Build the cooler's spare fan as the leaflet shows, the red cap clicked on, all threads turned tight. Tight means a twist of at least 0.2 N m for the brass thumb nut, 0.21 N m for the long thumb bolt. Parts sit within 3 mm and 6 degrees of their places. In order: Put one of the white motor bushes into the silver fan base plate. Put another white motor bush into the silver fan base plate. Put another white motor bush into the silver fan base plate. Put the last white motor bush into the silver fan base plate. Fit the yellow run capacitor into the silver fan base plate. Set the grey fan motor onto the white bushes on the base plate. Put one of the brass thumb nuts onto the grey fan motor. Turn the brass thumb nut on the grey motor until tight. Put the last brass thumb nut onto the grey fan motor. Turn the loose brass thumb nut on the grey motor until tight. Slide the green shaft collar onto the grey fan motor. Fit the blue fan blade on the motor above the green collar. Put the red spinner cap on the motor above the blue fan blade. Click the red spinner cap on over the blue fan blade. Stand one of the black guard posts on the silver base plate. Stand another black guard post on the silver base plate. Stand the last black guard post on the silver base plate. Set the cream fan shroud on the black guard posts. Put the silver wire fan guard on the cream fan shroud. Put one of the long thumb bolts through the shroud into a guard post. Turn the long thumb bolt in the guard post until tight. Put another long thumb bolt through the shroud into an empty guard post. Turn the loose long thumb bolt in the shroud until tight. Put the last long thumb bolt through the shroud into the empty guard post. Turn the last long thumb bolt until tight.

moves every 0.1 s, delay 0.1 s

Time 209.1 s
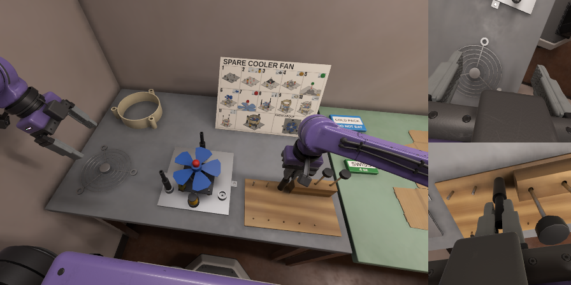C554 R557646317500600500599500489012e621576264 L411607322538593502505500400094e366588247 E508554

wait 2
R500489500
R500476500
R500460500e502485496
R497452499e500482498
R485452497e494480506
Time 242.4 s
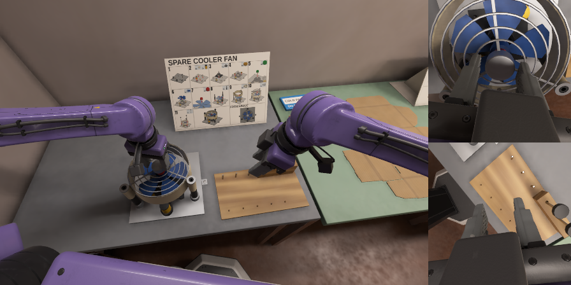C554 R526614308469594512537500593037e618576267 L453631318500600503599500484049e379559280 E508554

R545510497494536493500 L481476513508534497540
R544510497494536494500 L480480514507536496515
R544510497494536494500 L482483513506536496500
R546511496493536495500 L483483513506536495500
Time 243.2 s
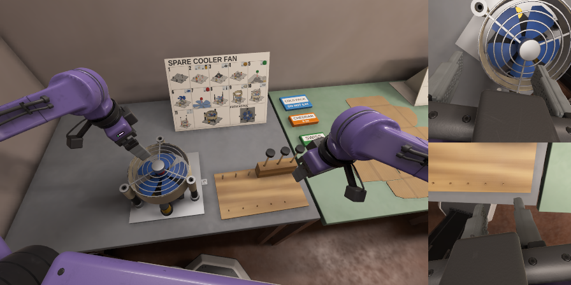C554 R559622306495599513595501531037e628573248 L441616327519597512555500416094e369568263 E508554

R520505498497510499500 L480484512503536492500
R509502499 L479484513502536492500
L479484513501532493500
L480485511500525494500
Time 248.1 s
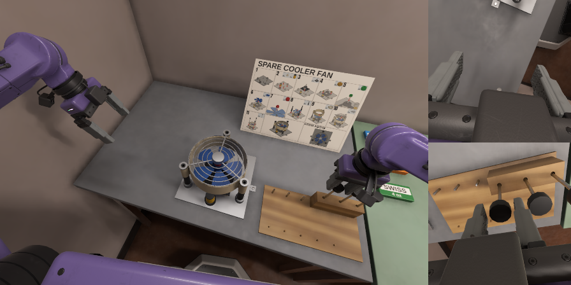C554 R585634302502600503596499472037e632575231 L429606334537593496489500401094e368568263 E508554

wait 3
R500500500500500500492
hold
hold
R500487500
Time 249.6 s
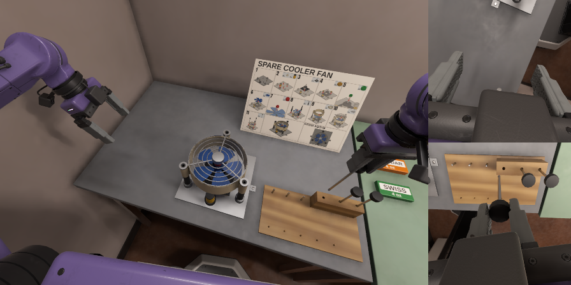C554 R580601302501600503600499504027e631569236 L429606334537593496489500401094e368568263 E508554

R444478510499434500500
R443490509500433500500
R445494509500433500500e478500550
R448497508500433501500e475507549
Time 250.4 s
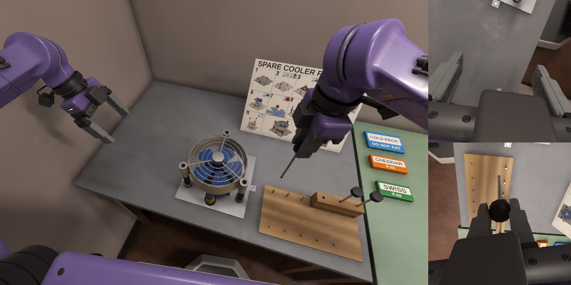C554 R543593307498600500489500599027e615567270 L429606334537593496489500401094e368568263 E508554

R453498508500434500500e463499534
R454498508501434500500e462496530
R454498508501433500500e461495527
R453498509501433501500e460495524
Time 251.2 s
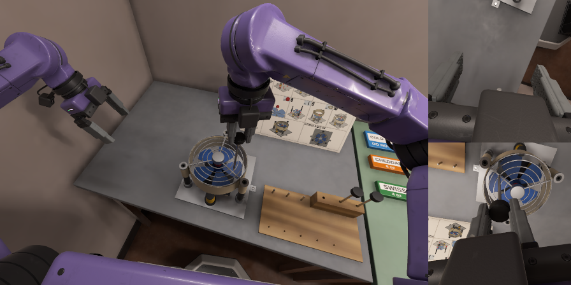C554 R508592313500600499402500479027e586565291 L429607334537593496489500401094e369568263 E508554

R444498511501434501500e444496513
R440498512501436501500e441497509
R438500512501439501500e438497505
R443505511501449501500e444501501
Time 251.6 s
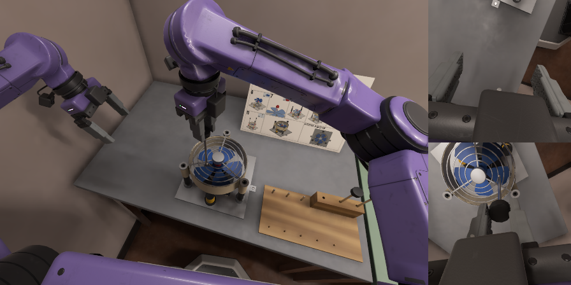C554 R488591317501600499448500415027e567563296 L429607334537593496489500401094e369568263 E508554

R453512509501461501500e456503498
R471517506501477501500e476505498
R488518503
R499512502
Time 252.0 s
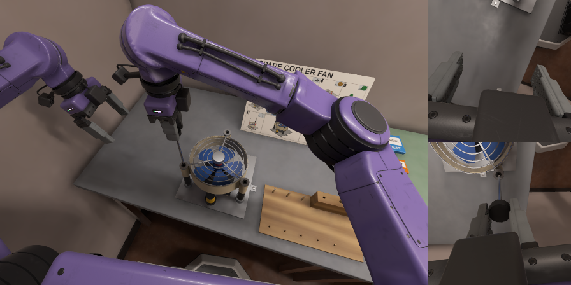C554 R472595319501600500491500400027e550563296 L429606334538593496489500401094e369568263 E508554

R502506501
hold
R500500500500500500500
hold
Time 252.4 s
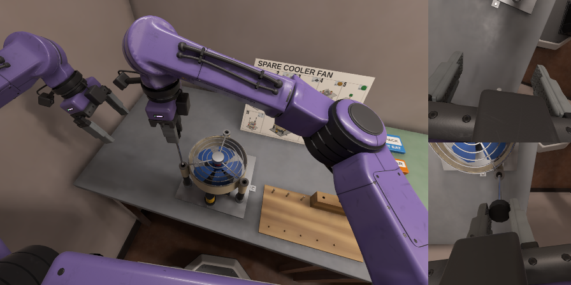C554 R472597319500600500491500400027e549565296 L429606334537593496489500401094e368568263 E508554

hold
R501500500
R501501500
R500503500
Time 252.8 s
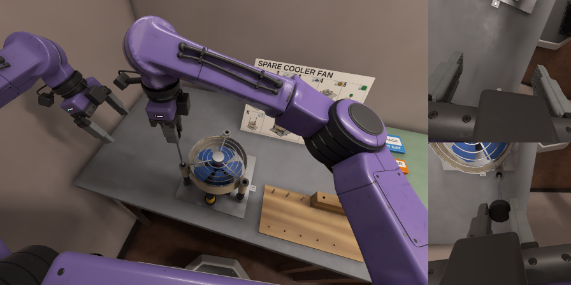C554 R472597319500600500492500400027e549565296 L429606334538593496489500401094e369568263 E508554

R500505500
R500505500
R500505500
R500505500
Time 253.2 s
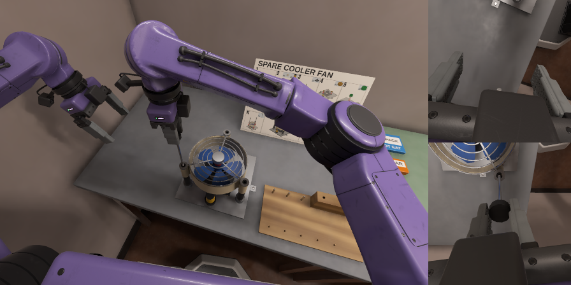C554 R472599319500600500492500400027e550566296 L429606334538593496489500401094e369568263 E508554

R500505499
R500504499
hold
hold
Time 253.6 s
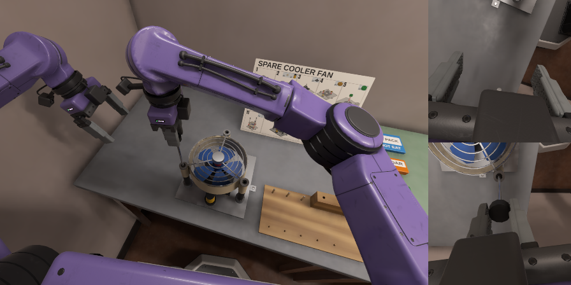C554 R472601319500600500491500400027e550567296 L429606334538593496489500401094e369568263 E508554

hold
R500509500
R500520500
R501534500
R501541500e504532501 Le500499500
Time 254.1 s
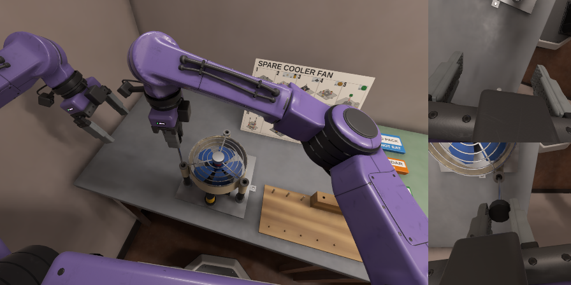C554 R472603319500600500491500400027e550569297 L429606334538593496489500401094e369568263 E508554

R501546500
R500546500
R500544500
R500539499e501527497
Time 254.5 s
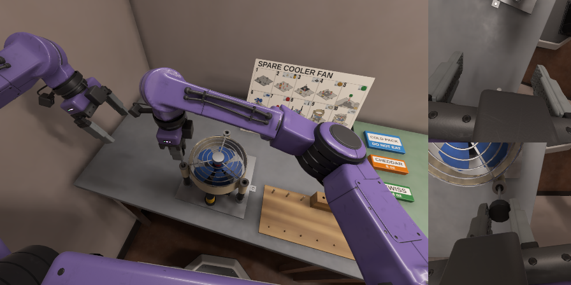C554 R472619319500600500491500400027e551581297 L429606334538593496489500401094e369568263 E508554

R500530499e500522497
R501521499e501518497
R501511500e501507499
Re502504499
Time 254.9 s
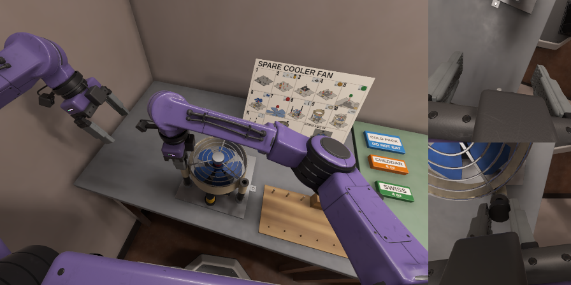C554 R472631319500600500492500400027e552589296 L429607334538593496489500401094e369568263 E508554

hold
hold
hold
R500500500500524500504
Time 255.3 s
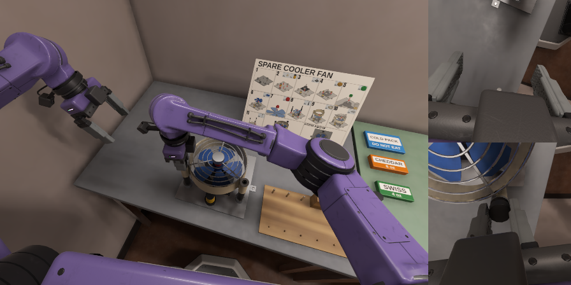C554 R472632319500600500491500400027e552590296 L429606334538593496489500401094e369568263 E508554

R500500500500549500500e502485503
R500501500500568500500
R499501500500571500500e502480503
R499501500500571500500
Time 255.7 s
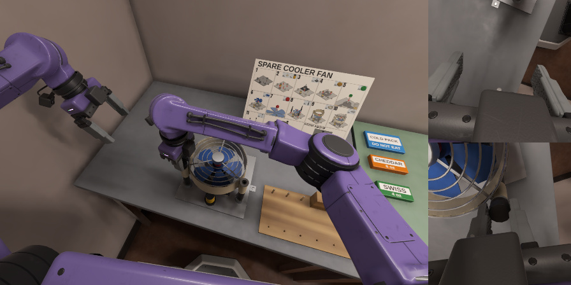C554 R472633319500600500447500415027e552586296 L429607334537593496489500401094e368568263 E508554

R499501500500571500500e500479502
R499501500500571500500e501480501
R499501500500571500500
R499501500500571500500e498478500
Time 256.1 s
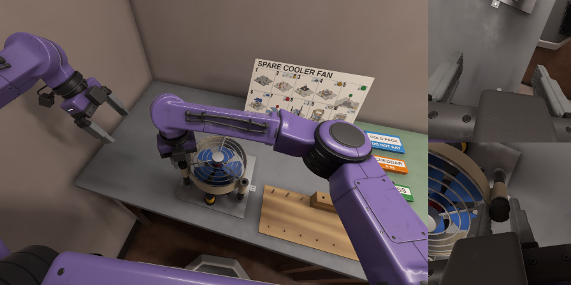C554 R472632319500600500401500486027e553578297 L429606334537593496489500401094e368568263 E508554

R499501501500571500500
R499501501500571500500e497477498
R499501501500571500500e495478498
R499501501500571500500
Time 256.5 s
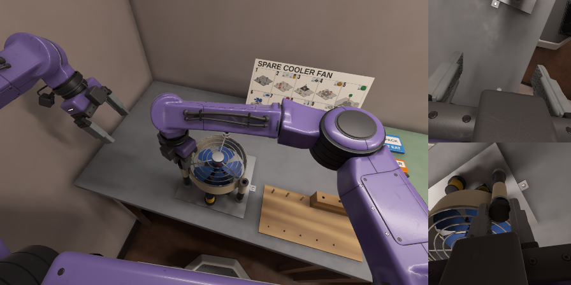C554 R472632320500600500426500568027e552569297 L429606334537593496489500401094e368568263 E508554

R499501501500571500500e495478496
R499501501500571500500
R499501501500571500500e492477494
R499501501500571500500
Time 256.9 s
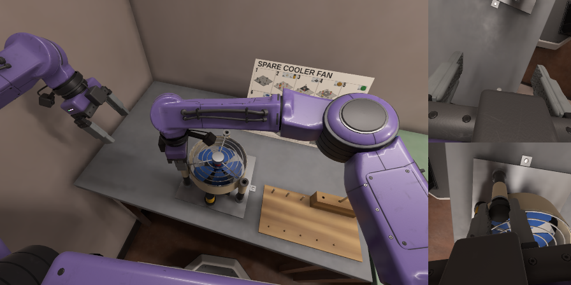C554 R472632320500600500505500600027e551561296 L429606334537593496489500401094e368568263 E508554

R500501501500571500500e490476492
R500501501500571500500
R500501501500571500500e488478490
R500501501500571500500
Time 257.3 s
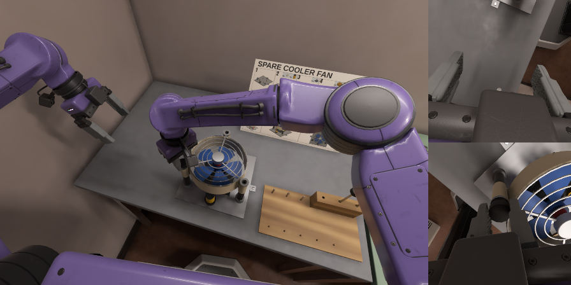C554 R472633320500600500580500560027e547552293 L429607334537593496489500401094e368568263 E508554

R500501501500571500500e484479487
R500501500500571500500
R500501500500571500500e484482486
R500501500500571500500e487487489
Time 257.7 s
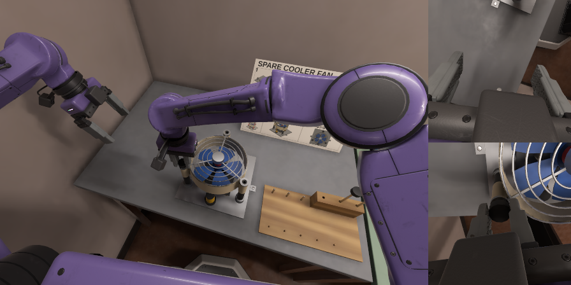C554 R472633320500600500597500476027e542543288 L429606334537593496489500401094e369568263 E508554

R500501500500567499500e490492493
R500501500500546500500
R500501500500523500500
hold
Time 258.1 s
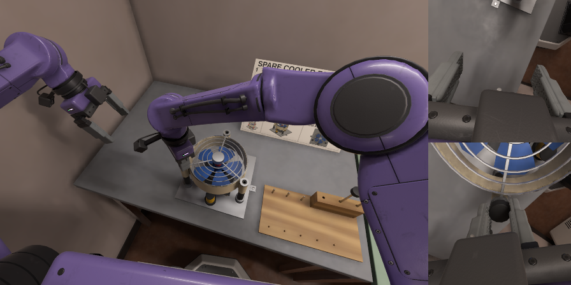C554 R472633319500600500550500414027e538539285 L429606334538593496489500401094e369568263 E508554

hold
hold
R500501500500476499511e507509507
R500501500500452500500
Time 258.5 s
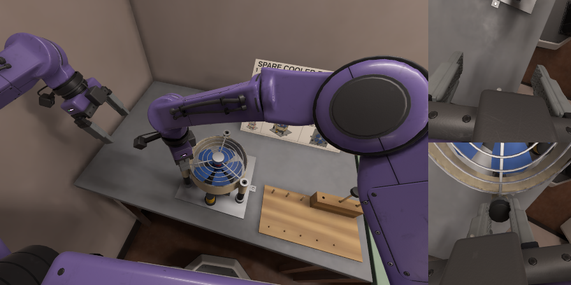C554 R472633319500600500545500411027e538539284 L429607334538593496489500401094e369568263 E508554

R500501500500434500500e518521516
R501499501500431500500
R500500500500432500500e516523514
R500499500500432500500
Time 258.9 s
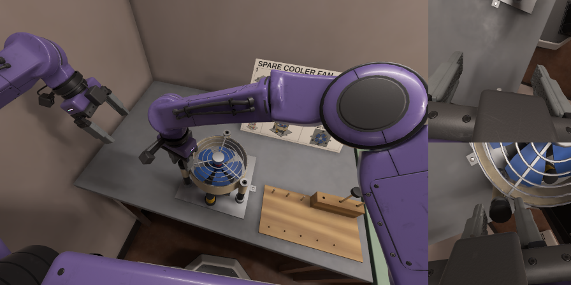C554 R472633319500600500591500458038e543545289 L429606334538593496489500401094e369568263 E508554

R499500500500432500500e514525512
R500500500500431500500
R500501500500432500500e511526510
R500500500500432500500
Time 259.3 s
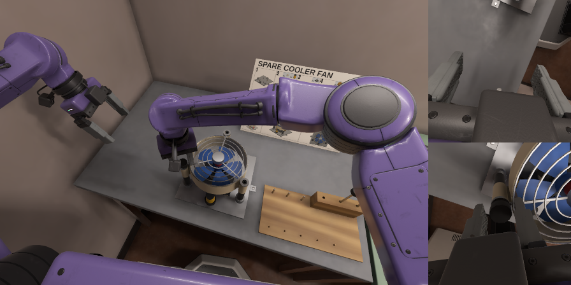C554 R472633319500600500592500540038e548553293 L429606334538593496489500401094e369568263 E508554

R500500500500432500500e508525507
R500500500500432500500
R500500500500432500500e507526505
R500500500500432500500
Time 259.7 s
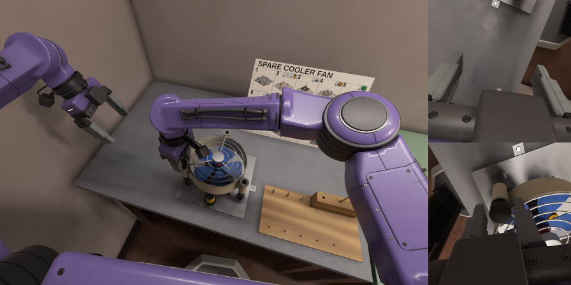C554 R472633320500600500531500595038e551561296 L429606334538593496489500401094e369568263 E508554

R500500500500431500500e506525503
R501500500500431500500
R500500499500432500500e502525502
R500500500500432500500
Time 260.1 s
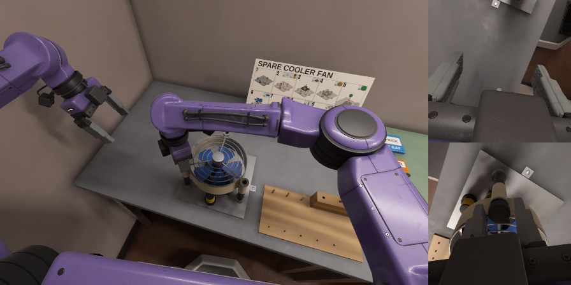C554 R472633320500600500448500586038e553570297 L429606334538593496489500401094e369568263 E508554

R500501500500432500500e500525500
R500500500501432500500
R500500499500432501500e500523499
R500499500500432501500
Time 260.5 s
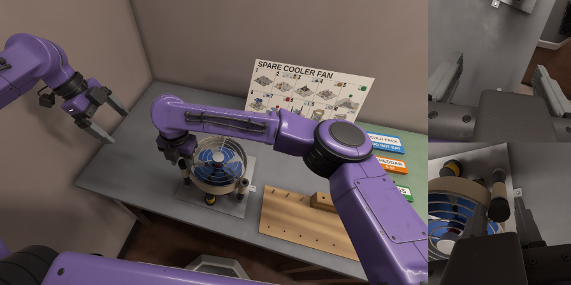C554 R472633320500600500402500518038e553578297 L429607334538593496489500401094e369568263 E508554

R501501500500431500500e499525497
R500501500501435500500
R500501499500455500500
R500500500500478500500
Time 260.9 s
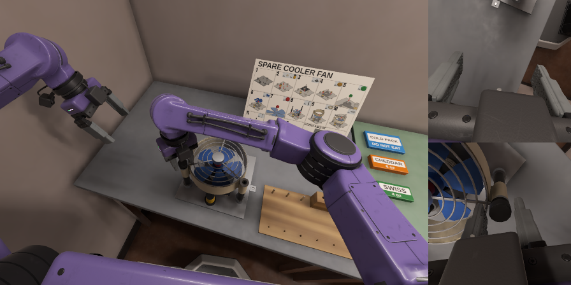C554 R472633320500600500421500439038e553586296 L429607334538593496489500401094e369568263 E508554

hold
hold
hold
R500500500500524500482e501495501
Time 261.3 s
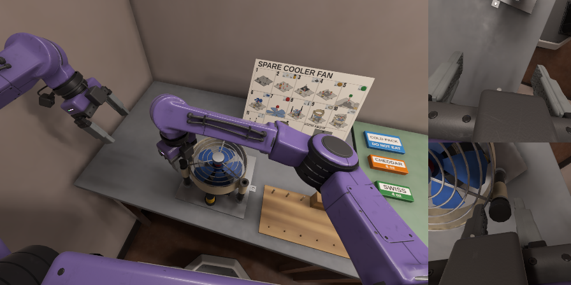C554 R472633320500600500434500425038e552587296 L429607334538593496489500401094e369568263 E508554

R500500500500547500500
R500500500500565500500e501481503
R500500500500568500500
R500500500500569500500e500479502
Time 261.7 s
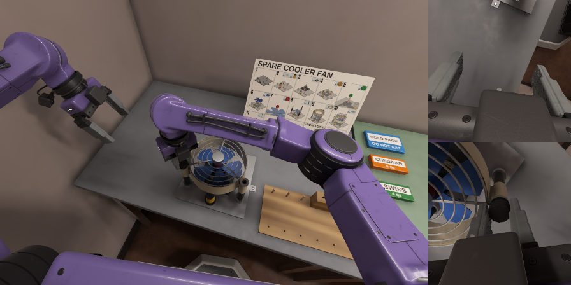C554 R472633320500600500408500461027e553583297 L429606334537593496489500401094e368568263 E508554

R500500499500569500504e502480501
R500500499500569500500
R499500500500568500500e497477500
R499500500500568500500e498478499
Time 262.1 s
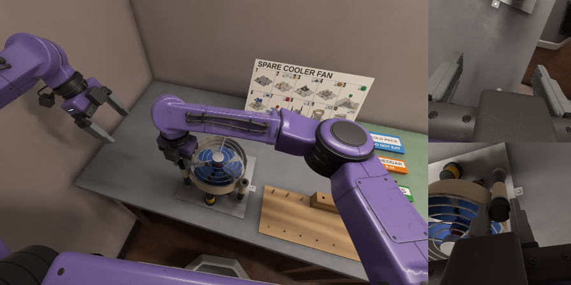C554 R472633320500600500410500544027e553576297 L429607334538593496489500401094e368568263 E508554

R499500500500568500500
R499500500500569500500e496478498
R499500500500569500500
R499500500500569500500e495477496
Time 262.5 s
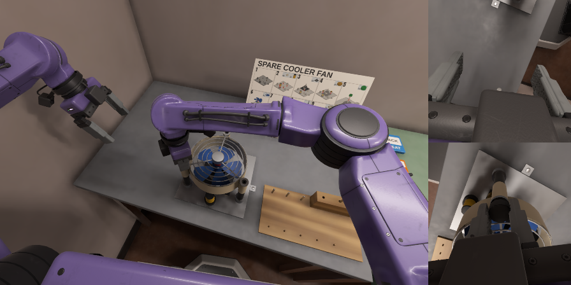C554 R472633320500600500473500596027e552567297 L429606334537593496489500401094e368568263 E508554

R498500500500568500500e493477495
R498500501500568500500
R498500501500568500500e491477493
R499500501500569500500
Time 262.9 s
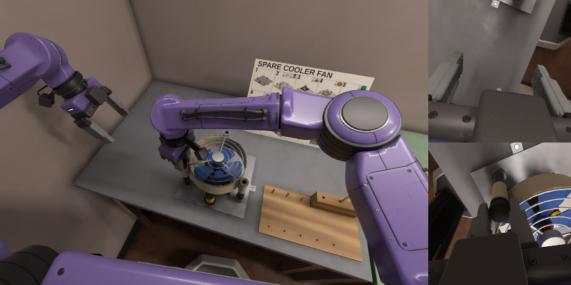C554 R472633319500600500554500584027e550559295 L429606334537593496489500401094e368568263 E508554

R499500501500569500500e491479492
R499500501500569500500
R499500502500568500500e488480490
R499500502501568500500
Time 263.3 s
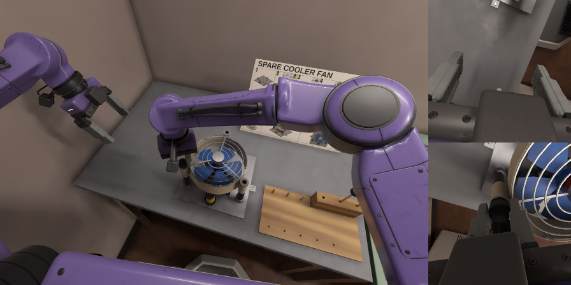C554 R472633319500600499599500514027e547551292 L429606334537593496489500401094e369568263 E508554

R499500502501568500500e485479487
R500500502501569500500
R500500501500565500500e484482486
R500500501501545500500
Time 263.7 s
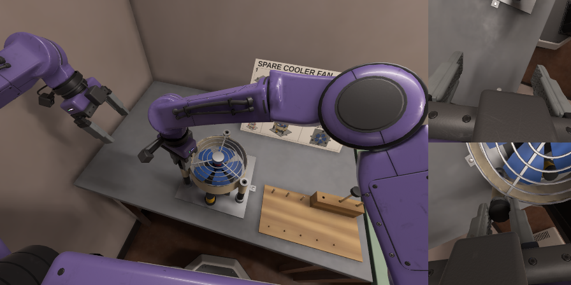C554 R472633319500600499576500435027e541543288 L429606334537593496489500401094e369568263 E508554

R500500501501522499500
hold
hold
hold
